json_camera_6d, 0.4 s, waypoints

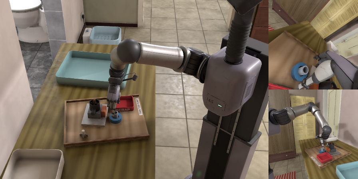R -88 88 1492, -1 79 61, -24 59 -77, 58, tips 13 -9 104, 14 86 105, 5 37 66, -9 34 55. Base. Camera 1070, 1 -79 -62
{"arm": {"position": [-0.088, 0.088, 1.492], "rotation": [0.972, 0.151, -0.180, -0.235, 0.594, -0.770], "gripper": 0.058, "thumb": [0.013, -0.009, 0.104], "index": [0.014, 0.086, 0.105], "middle": [0.005, 0.037, 0.066], "ring": [-0.009, 0.034, 0.055]}, "base": [0.000, 0.000, 0.000]}

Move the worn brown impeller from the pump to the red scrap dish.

{"arm": {"position": [-0.088, 0.084, 1.489], "rotation": [0.972, 0.150, -0.179, -0.233, 0.595, -0.769], "gripper": 0.052, "thumb": [0.013, -0.003, 0.104], "index": [0.013, 0.078, 0.105], "middle": [0.005, 0.037, 0.063], "ring": [-0.009, 0.034, 0.055]}, "base": [0.000, 0.000, 0.000]}
